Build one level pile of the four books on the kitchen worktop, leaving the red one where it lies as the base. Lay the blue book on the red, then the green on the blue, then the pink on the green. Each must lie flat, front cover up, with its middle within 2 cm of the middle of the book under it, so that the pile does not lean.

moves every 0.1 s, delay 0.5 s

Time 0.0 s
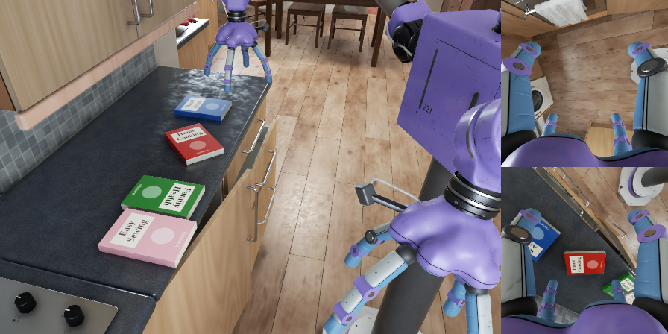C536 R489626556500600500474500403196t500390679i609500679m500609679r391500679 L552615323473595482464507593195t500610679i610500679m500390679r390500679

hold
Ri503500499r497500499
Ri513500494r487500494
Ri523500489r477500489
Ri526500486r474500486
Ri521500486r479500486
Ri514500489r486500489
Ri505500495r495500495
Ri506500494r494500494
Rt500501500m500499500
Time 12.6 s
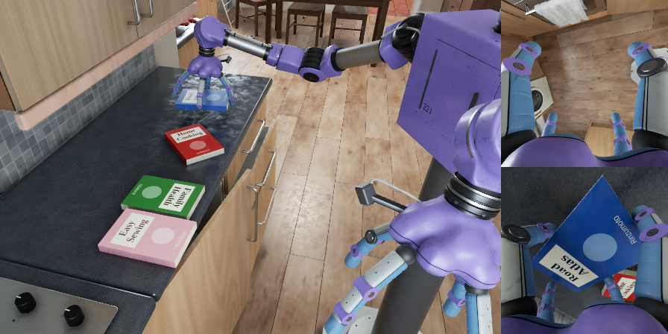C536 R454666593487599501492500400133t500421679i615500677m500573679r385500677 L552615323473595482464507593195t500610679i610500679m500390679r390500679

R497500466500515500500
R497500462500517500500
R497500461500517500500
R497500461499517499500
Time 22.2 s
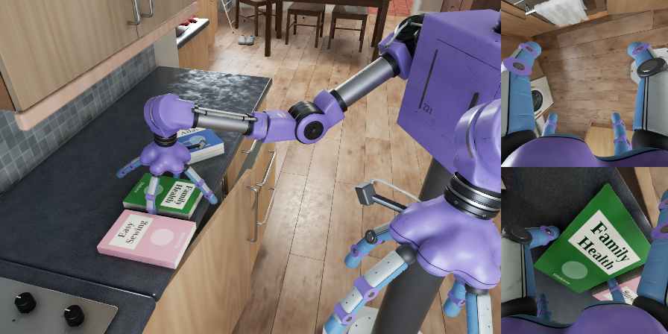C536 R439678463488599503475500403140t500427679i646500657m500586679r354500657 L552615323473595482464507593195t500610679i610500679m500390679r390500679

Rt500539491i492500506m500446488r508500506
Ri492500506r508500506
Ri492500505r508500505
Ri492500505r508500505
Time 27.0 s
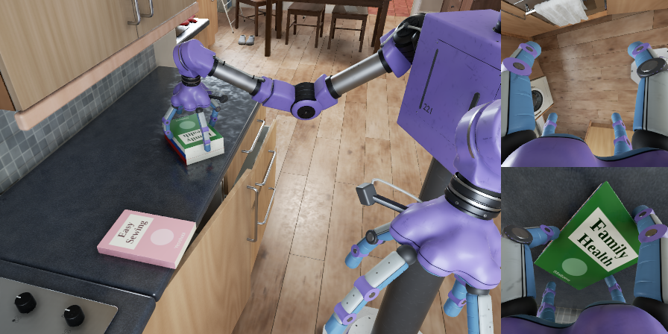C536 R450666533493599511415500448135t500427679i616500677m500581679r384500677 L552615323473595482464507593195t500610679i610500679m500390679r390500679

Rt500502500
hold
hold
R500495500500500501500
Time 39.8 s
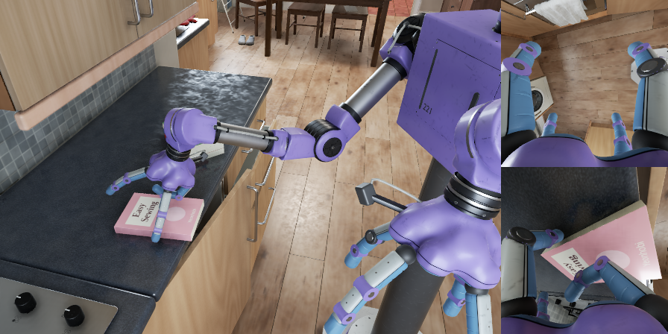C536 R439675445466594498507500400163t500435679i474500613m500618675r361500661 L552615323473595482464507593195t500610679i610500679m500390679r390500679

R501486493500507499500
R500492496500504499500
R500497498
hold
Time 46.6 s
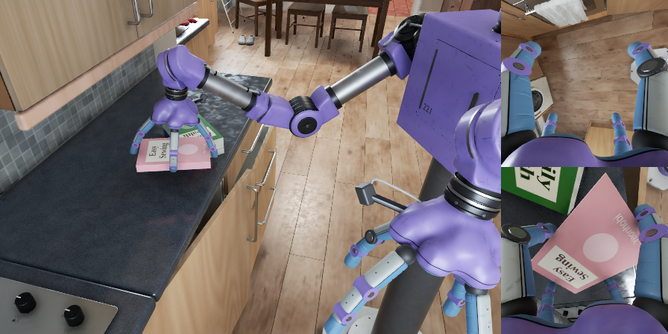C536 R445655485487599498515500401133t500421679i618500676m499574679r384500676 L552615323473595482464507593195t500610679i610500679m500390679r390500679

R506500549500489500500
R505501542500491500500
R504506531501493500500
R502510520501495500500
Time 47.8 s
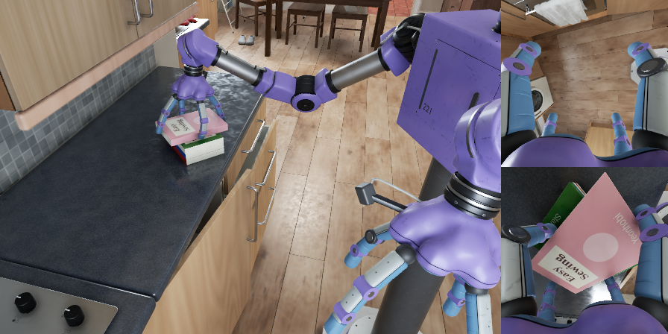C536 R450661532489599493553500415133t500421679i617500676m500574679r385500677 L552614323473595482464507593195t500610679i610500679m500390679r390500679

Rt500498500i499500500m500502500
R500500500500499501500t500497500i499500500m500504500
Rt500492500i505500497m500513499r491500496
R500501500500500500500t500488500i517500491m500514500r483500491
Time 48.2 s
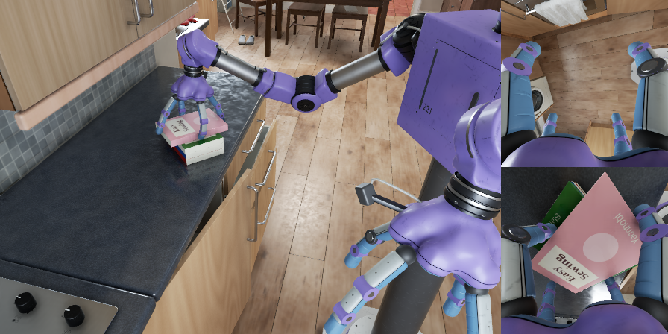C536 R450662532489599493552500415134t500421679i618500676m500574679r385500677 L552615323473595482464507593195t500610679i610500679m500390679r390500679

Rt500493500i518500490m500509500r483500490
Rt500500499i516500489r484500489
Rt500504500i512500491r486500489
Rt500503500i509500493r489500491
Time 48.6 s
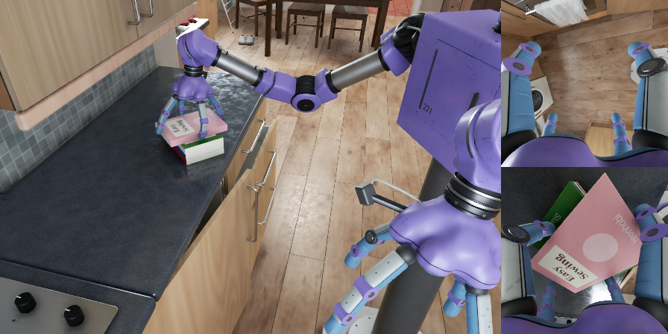C536 R450662532489599493553500415141t500417679i618500676m500578679r384500677 L552615323473595482464507593195t500610679i610500679m500390679r390500679

Rt500501500r493500494
Ri502500498
hold
Ri502500498r499500499
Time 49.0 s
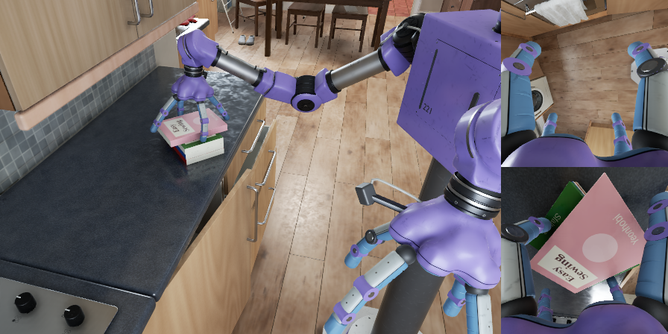C536 R450662532489599493553500415159t500410679i638500664m500589679r364500665 L552614323473595482464507593195t500610679i610500679m500390679r390500679

Ri504500497m500500499
hold
Ri502500498
hold
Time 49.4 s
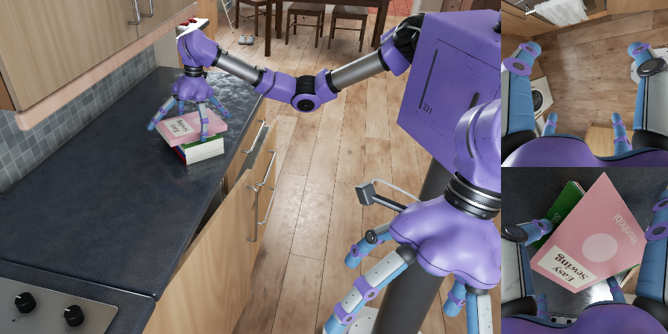C536 R450662532489599493553500415158t500412679i644500659m500589679r355500658 L552615323473595482464507593195t500610679i610500679m500390679r390500679

Rm500500501
R500497500
R500493500500500501500
R501485500500500502500
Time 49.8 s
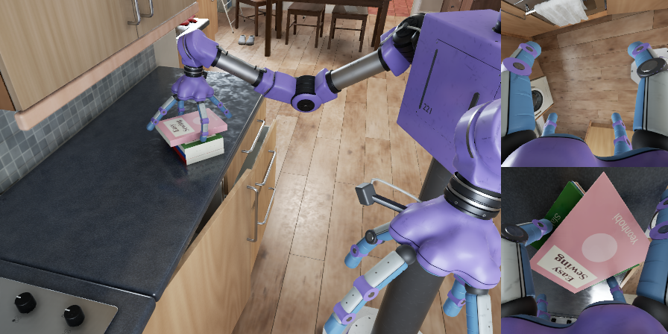C536 R450662532489599493553500415157t500412679i646500658m500588678r355500657 L552615323473595482464507593195t500610679i610500679m500390679r390500679

R503476499500500503500
R509468499501500505500
R518465498501500508500
R527465497501500511500
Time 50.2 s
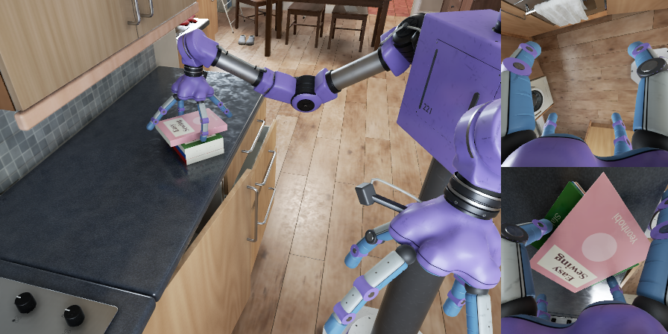C536 R450661532489599493553500415158t500412679i646500657m500589679r354500657 L552615323473595482464507593195t500610679i610500679m500390679r390500679

R533467497501500512500
R534471496501500511500
R530476496501500508500
R522482497500499506500
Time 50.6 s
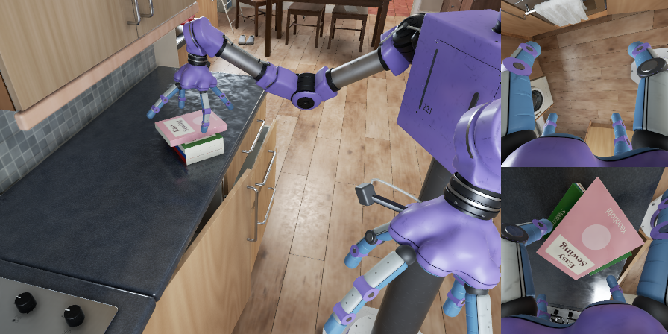C536 R452650532482598494553504415157t500412679i646500657m500589679r354500657 L552615323473595482464507593195t500610679i610500679m500390679r390500679

R513488498499499504500
R507494499
hold
hold
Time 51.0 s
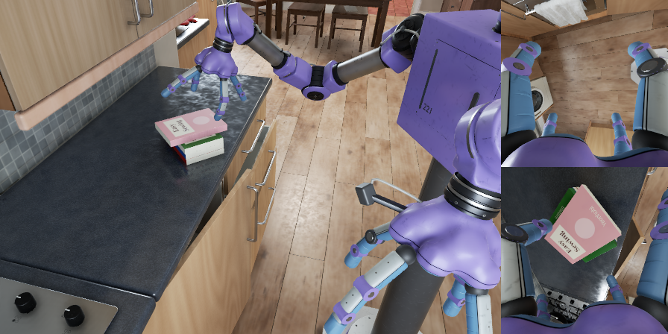C536 R465636530465594497550516415158t500412679i646500657m500589679r354500657 L552614323473595482464507593195t500610679i610500679m500390679r390500679

R500500501500500500500
hold
hold
hold
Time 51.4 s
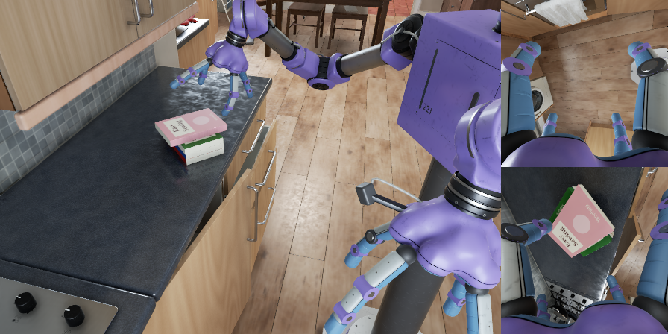C536 R470632529460592497550518415158t500412679i646500657m500589679r354500657 L552614323473595482464507593195t500610679i610500679m500390679r390500679

hold
hold
hold
hold
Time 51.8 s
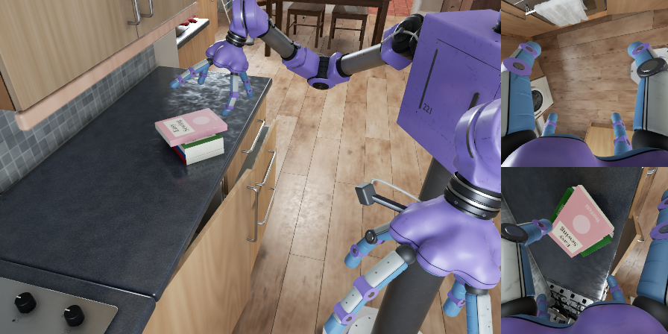C536 R470632529460592496550518415158t500412679i646500657m500589679r354500657 L552615323473595482464507593195t500610679i610500679m500390679r390500679

hold
hold
hold
hold
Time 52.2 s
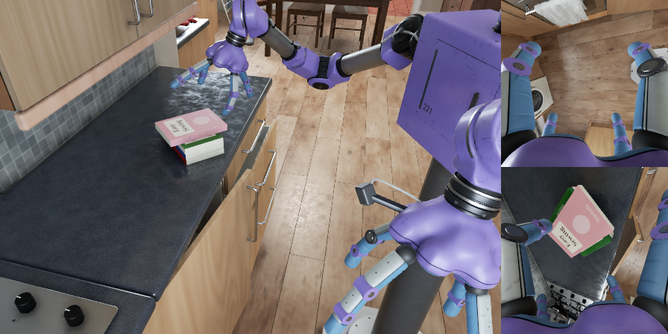C536 R470632529461592496550518415158t500412679i646500657m500589679r354500657 L552615323473595482464507593195t500610679i610500679m500390679r390500679

hold
hold
hold
hold
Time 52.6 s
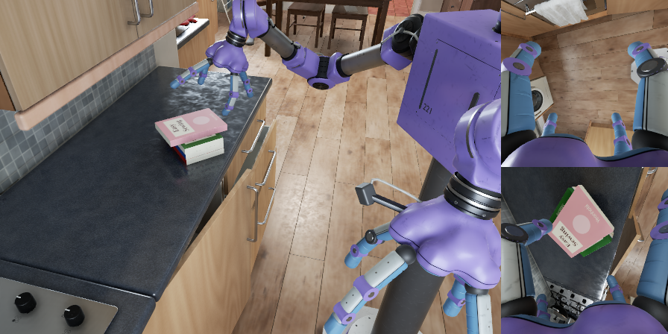C536 R470632529461592496550518415158t500412679i646500657m500589679r354500657 L552615323473595482464507593195t500610679i610500679m500390679r390500679

hold
hold
hold
hold
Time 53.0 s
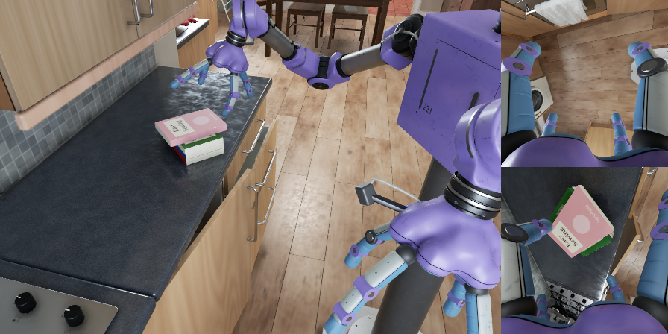C536 R470632529461592496550518415158t500412679i646500657m500589679r354500657 L552615323473595482464507593195t500610679i610500679m500390679r390500679

done
